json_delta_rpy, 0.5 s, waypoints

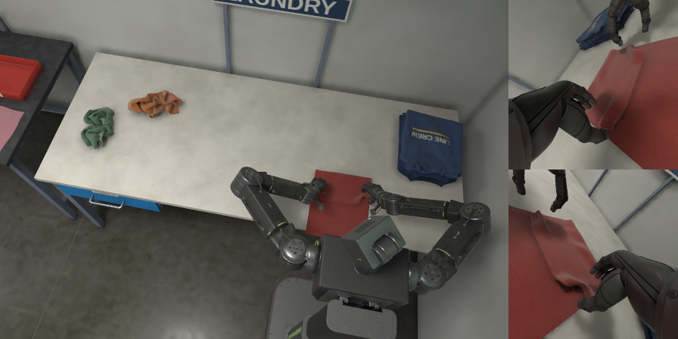R 490 -103 863, 10 5 -99, 85 51 11, 47, tips 12 10 105, 18 70 105, 3 69 105, -11 70 103, -24 73 92. L 472 110 863, 10 -5 -99, -85 51 -11, 49, tips 12 -9 105, 18 -70 105, 3 -70 105, -11 -70 102, -24 -73 92. Base. Camera -278 305 2467, 45 6 -89, 18 -98 2

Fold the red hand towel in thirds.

{"right": {"position": {"x": -36.9, "y": 8.5, "z": 15.1}, "rotation": {"roll": 8.3, "pitch": -15.5, "yaw": -11.2}, "grip": 0.73, "thumb": {"thumb_x": 0.0, "thumb_y": -5.6, "thumb_z": 0.0}, "index": {"index_x": 0.0, "index_y": 5.4, "index_z": 0.0}, "middle": {"middle_x": 0.0, "middle_y": 5.7, "middle_z": 0.0}, "ring": {"ring_x": 0.0, "ring_y": 5.4, "ring_z": 0.0}, "little": {"little_x": 0.7, "little_y": 1.8, "little_z": -1.0}}, "left": {"position": {"x": -26.0, "y": -7.3, "z": 15.5}, "rotation": {"roll": -8.7, "pitch": -15.7, "yaw": 11.1}, "grip": 0.72, "thumb": {"thumb_x": 0.0, "thumb_y": 5.0, "thumb_z": 0.0}, "index": {"index_x": 0.0, "index_y": -4.8, "index_z": 0.0}, "middle": {"middle_x": 0.0, "middle_y": -4.7, "middle_z": 0.0}, "ring": {"ring_x": 0.0, "ring_y": -5.1, "ring_z": 0.0}, "little": {"little_x": 0.5, "little_y": -3.1, "little_z": -1.0}}}
